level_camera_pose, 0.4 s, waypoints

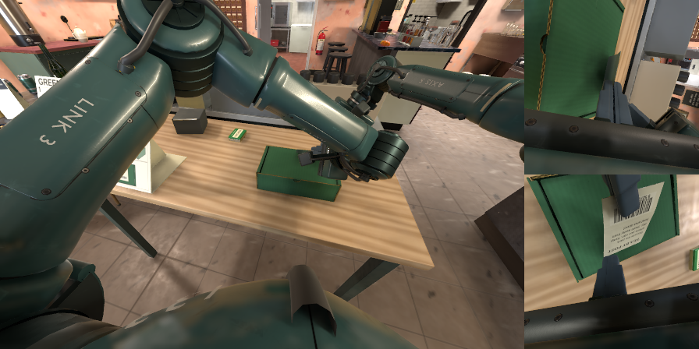R 191 292 449, -45 89 0, -87 -43 25, 0. L 146 277 389, -15 55 82, 12 -82 56, 0. Base. Head 11 43. Camera 410, 0 68 73, 100 0 0
R548573362455589500413457525000 L536569347485555582512418556000 B500500500 E500500

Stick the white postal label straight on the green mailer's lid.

R542574361455589500413457525000 L536575344
